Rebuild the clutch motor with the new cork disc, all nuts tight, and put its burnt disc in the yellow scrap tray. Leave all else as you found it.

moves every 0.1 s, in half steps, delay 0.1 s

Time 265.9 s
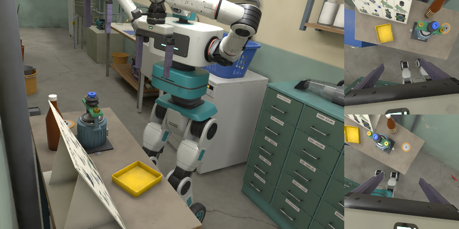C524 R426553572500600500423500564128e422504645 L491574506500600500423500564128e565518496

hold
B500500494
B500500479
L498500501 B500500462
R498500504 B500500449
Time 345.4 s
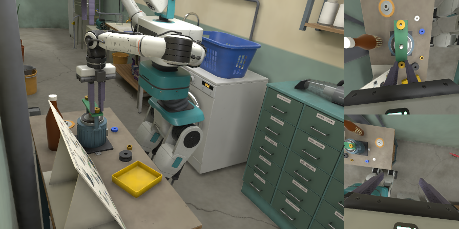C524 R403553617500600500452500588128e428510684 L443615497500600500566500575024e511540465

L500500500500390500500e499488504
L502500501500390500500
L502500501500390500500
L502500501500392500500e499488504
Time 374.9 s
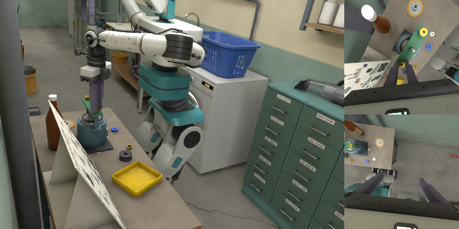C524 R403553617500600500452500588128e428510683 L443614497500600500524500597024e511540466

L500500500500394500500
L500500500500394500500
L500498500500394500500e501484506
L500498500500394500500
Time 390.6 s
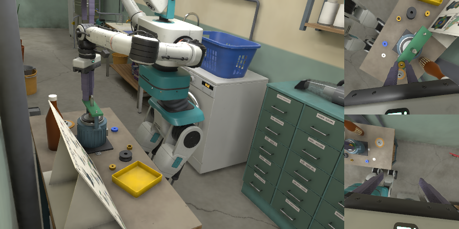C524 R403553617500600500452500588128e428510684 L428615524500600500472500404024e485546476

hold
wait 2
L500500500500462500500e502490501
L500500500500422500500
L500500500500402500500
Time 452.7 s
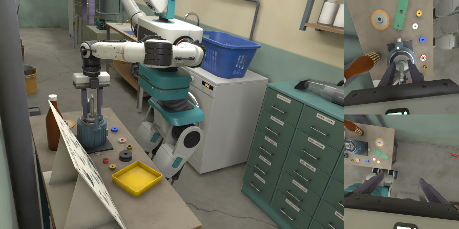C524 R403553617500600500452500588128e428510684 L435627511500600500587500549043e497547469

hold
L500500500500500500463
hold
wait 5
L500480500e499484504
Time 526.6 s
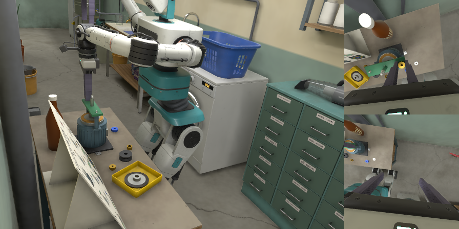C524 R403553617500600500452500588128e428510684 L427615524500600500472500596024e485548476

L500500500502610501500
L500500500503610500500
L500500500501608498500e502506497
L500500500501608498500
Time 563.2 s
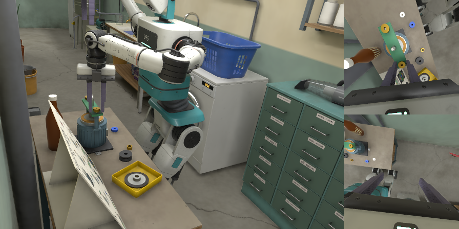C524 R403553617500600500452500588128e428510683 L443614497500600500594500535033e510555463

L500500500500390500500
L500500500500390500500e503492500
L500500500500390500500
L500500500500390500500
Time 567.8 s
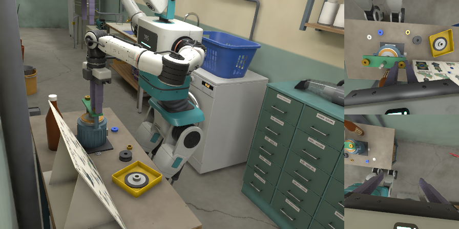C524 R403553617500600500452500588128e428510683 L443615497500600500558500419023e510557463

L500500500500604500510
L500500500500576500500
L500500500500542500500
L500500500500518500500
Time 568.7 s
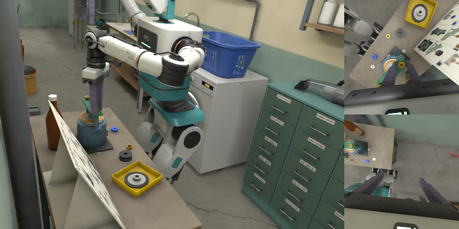C524 R403553617500600500452500588128e428510683 L443615497500600500482500402033e509557463

L500500500500408500500e496492502
L500500500500392500500
L500500500500392500500
L500500500500392500500
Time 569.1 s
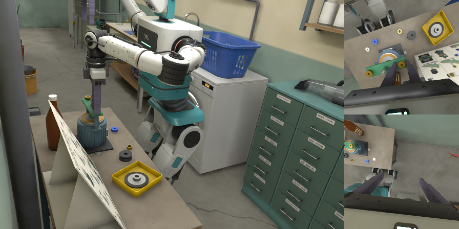C524 R403553617500600500452500588128e428510684 L443615497500600500545500411033e509556463

L500500500498390499500e496492502
L500500500498390499500
L500500500500390500500
L502500501500390500500
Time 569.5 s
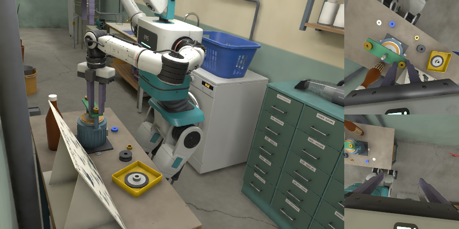C524 R403553617500600500452500588128e428510683 L443615497500600500599500484033e509556463

L502500501500390500500e503492500
L500500500500392500500
L500500500500392500500
L500500500500390500500
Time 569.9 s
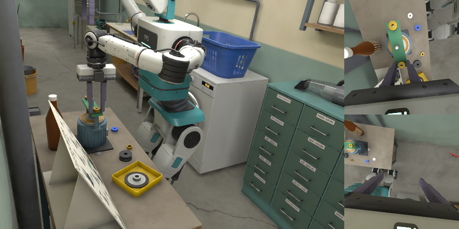C524 R403553617500600500452500588128e428510683 L443615497500600500585500553033e510555463

L500500500500390500500e503492500
L500500500500390500500
L500500500500390500500
L500500500500390500500
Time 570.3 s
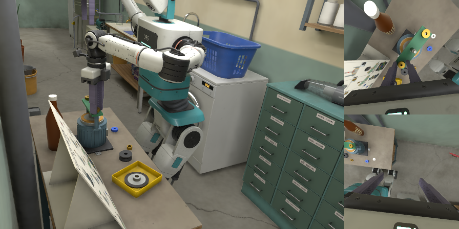C524 R403553617500600500452500588128e428510683 L443615497500600500517500599033e510554463

L500500500500392500500e499490502
L500500500500392500500
L500498500500390500500
L500500500500390500500
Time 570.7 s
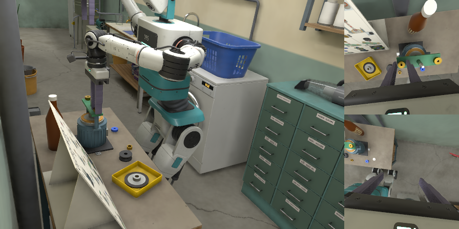C524 R403553617500600500452500588128e428510683 L443615497500600500431500572033e510553463

L500500500500390500500e499492502
L500500500500390500500
L500500500500392500500
L500502500500392500500
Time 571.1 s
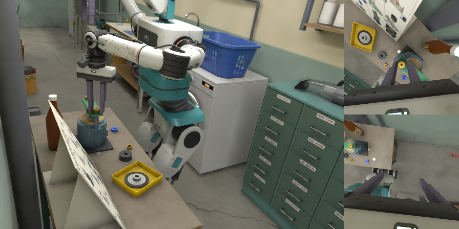C524 R403553617500600500452500588128e428510683 L443615497500600500400500497033e510552464

L500500500500396500467e499492502
L500500500500424500500
L500500500500458500500
L500500500500482500500
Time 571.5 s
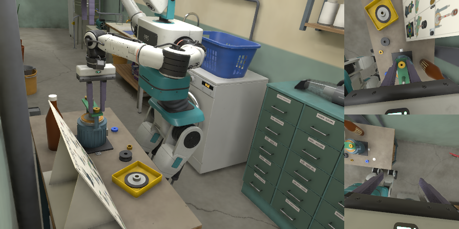C524 R403553617500600500452500588128e428510683 L443615497501600500416500445031e510551464

hold
hold
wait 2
L500500500500546500500
L500500500500592500500
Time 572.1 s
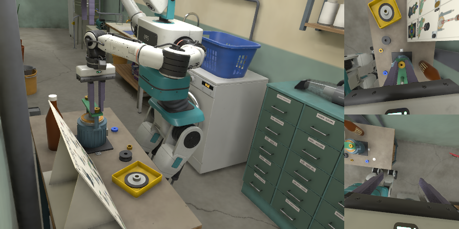C524 R403553617500600500452500588128e428510683 L443615497501600500419500441024e510551464

L500500500502608501500e503500500
L500500500502608501500
L500500500500608500500
L500500500500610500500
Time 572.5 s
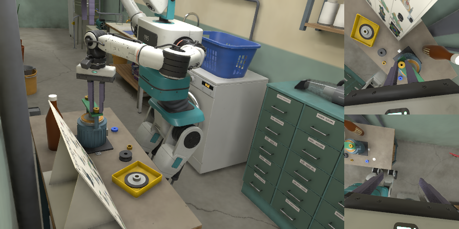C524 R403553617500600500452500588128e428510683 L443615497500600500403500523024e510552464

L500500500500610500500
L500500500500610500500e500500500
L500500500502610501500
L500500500500610500500
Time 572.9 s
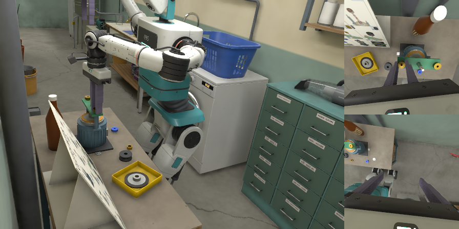C524 R403553617500600500452500588128e428510683 L443615497500600500443500582024e510553463

L499500502500610500500
L499500502501608498500e501504498
L499500502501608498500
L499500502501610498500
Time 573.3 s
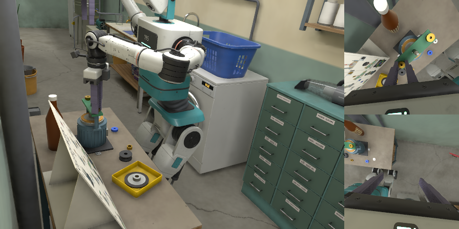C524 R404553616500600500452500588128e428510683 L443615497500600500522500597024e510554463

L499500502501610498500e500498500
L499500502501610498500
L499500502501610498500
L499500502501610498500
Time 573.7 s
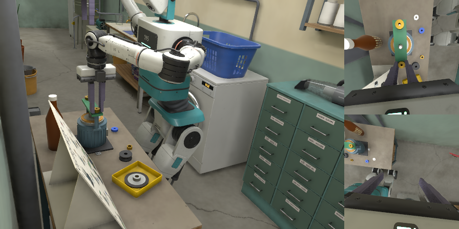C524 R403553617500600500452500588128e428510683 L443615497500600499592500539024e510555463

L499500502501610498500
L499500502501610498500e497500500
L499500502501608498500
L499500502501608498500
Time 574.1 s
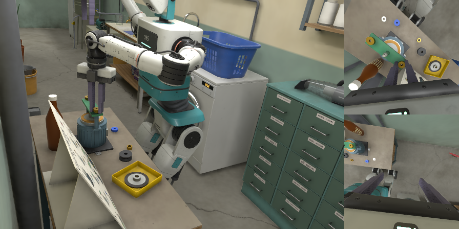C524 R404553616500600500452500588128e428510684 L443615497499600500591500458024e510556463

L499500502501610498500
L500500500501610498500e500498500
L500500500500610500500
L500500500498604499510
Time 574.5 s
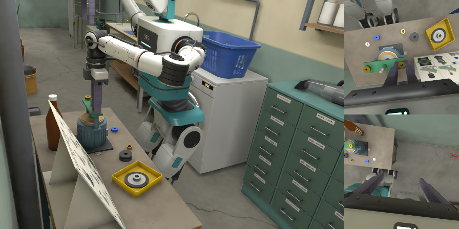C524 R403553617500600500452500588128e428510684 L443615497500600500540500408024e510557463

L500500500498574499509
L500500500500542500500
L500500500500518500500
hold
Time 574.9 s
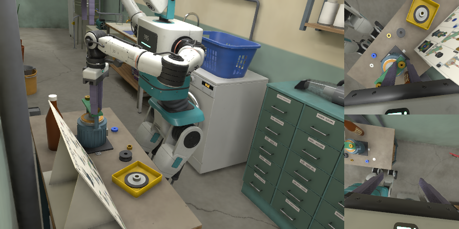C524 R403553617500600500452500588128e428510683 L443615497500600500484500401033e509558463

hold
L500500500500500500500
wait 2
L502500501500454500500
L502500501500408500500e499490502
L500500500500392500500
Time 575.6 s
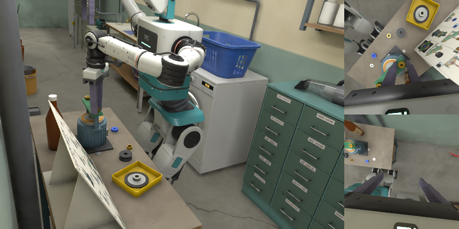C524 R403553617500600500452500588128e428510683 L443615497500600500505500400033e509557463

L498500499500392500500
L500500500500390500500
L500500500500390500500
L500500500500392500500e503492500
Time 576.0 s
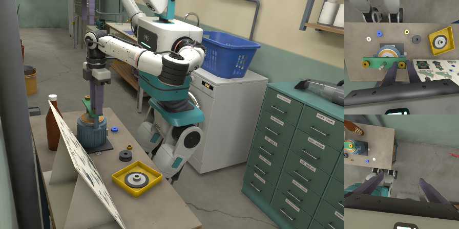C524 R403553617500600500452500588128e428510683 L443615497500600500570500429033e509557463

L500500500500390500500
L500500500500390500500
L500500500500390500500
L500500500500390500500e496492502
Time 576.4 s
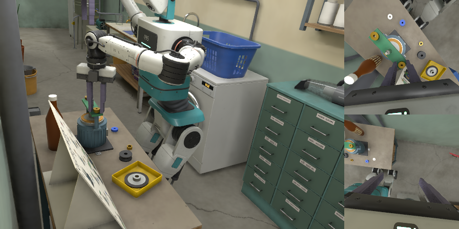C524 R403553617500600500452500588128e428510683 L443615497500600500599500515033e510556463

L500500500500392500500
L500500500500392500500
L500500500501390498500
L500500500500390500500e499490502
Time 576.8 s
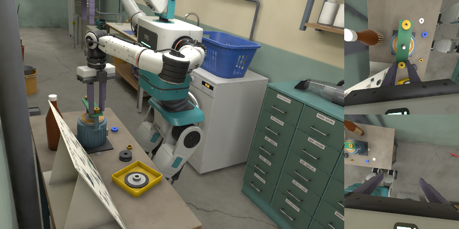C524 R403553617500600500452500588128e428510684 L443615497500600500556500583033e510555463

L500500500500390500500
L502500501500390500500
L500500500500390500500
L500500500500392500500e503494500
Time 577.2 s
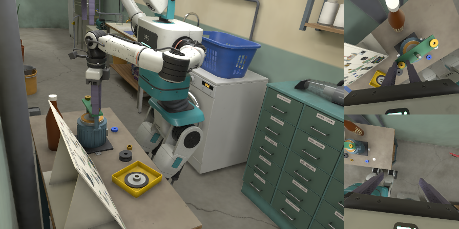C524 R403553617500600500452500588128e428510683 L443615497500600500475500597033e510554463

L500500500500392500500
L500500500500390500500
L500500500500390500500e500496500
L500500500500390500500
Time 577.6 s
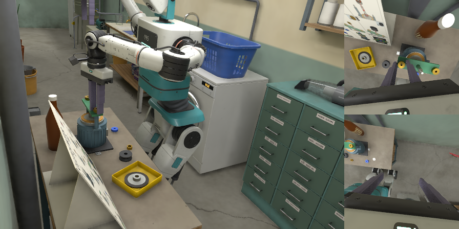C524 R403553617500600500452500588128e428510683 L443615497500600500412500547033e510553463

L500500500500390500500e499492502
L500500500500392500500
L500498500500398500467
L500500500500424500500
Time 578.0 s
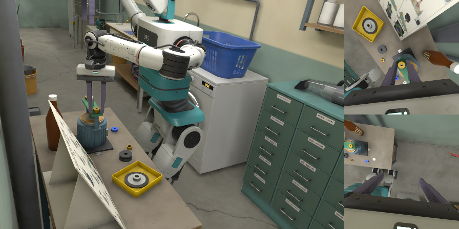C524 R403553617500600500452500588128e428510683 L443615497500600500406500467033e510552464

L500500500500458500500
L500500500500482500500
hold
hold
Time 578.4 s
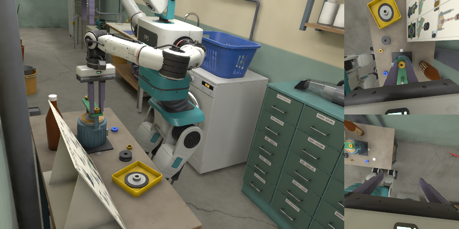C524 R403553617500600500452500588128e428510683 L443615497500600500419500441024e510552464

hold
hold
L500500500500546500500e503494500
L500500500500592500500
L500500500500608500500
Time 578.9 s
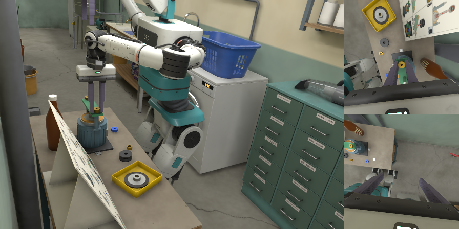C524 R403553617500600500452500588128e428510683 L443615497500600500404500472024e510551464

L500500500502608501500
L500500500502608501500e503500500
L500500500500610500500
L500500500500610500500
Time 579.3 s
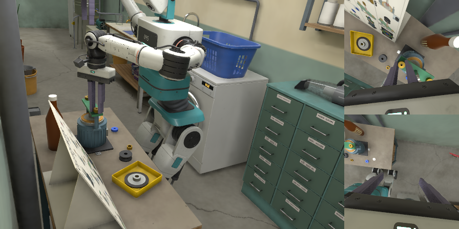C524 R403553617500600500452500588128e428510683 L443615497500600500409500542024e510552463

L500500500500610500500
L500500500500610500500
L500500500501610498500e497502500
L499502502501610498500
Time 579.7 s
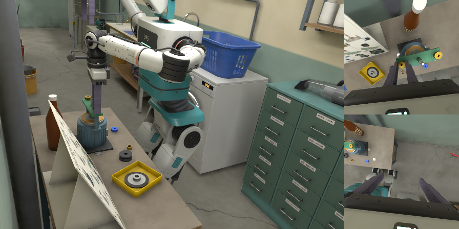C524 R403553617500600500452500588128e428510683 L443615497500600500481500598024e510554463

L499502502500608500500
L499502502500608500500e500502500
L499502502501610498500
L499502502501610498500
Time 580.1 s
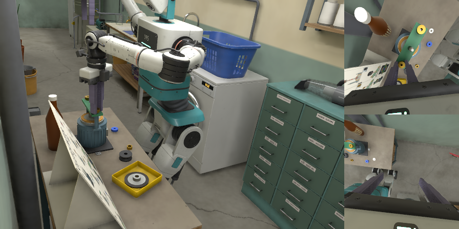C524 R404553617500600500452500588128e428510683 L443615497500600499560500580024e510555463

L499502502501610498500
L499502502501610498500e500498500
L499502502501610498500
L499502502501610498500
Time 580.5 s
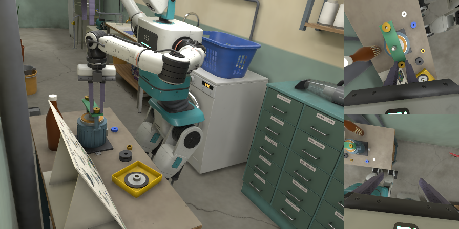C524 R404553617500600500452500588128e428510683 L443615497500600500600500509024e510555463

L499502502501610498500
L499502502501610498500
L499502502501608498500e497502500
L499502502501608498500
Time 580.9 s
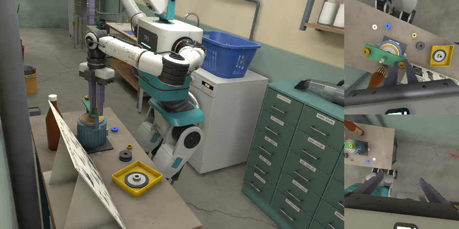C524 R404553616500600500452500588128e428510683 L443615497499600500574500433024e510557463

L500502500500610500500
L500502500500610500500e496498502
L500502500498604499510
L500502500498576499509
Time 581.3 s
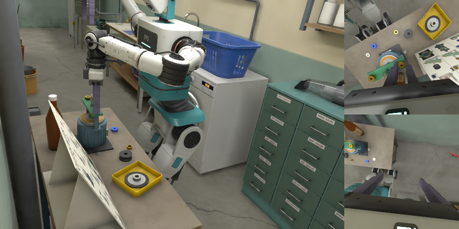C524 R403553617500600500452500588128e428510683 L443615497500600500501500400024e509557463

L500502500500542500500
L500502500500518500500
hold
L500498500
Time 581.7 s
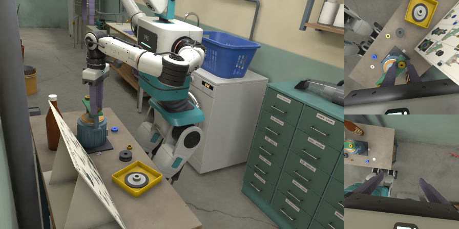C524 R403553617500600500452500588128e428510683 L443615497500600500481500402033e510557463

hold
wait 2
L500500500500468500500
L500500500500434500500
L500500500500412500500
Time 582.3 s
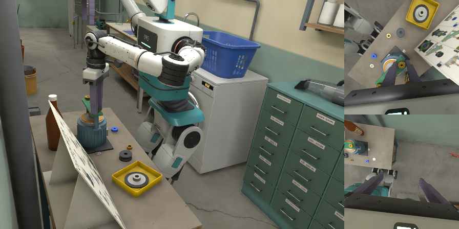C524 R403553617500600500452500588128e428510683 L443615497500600500498500400033e509557463

L500500500500398500500e499490502
L500500500500392500500
L500500500500390500500
L500500500500390500500
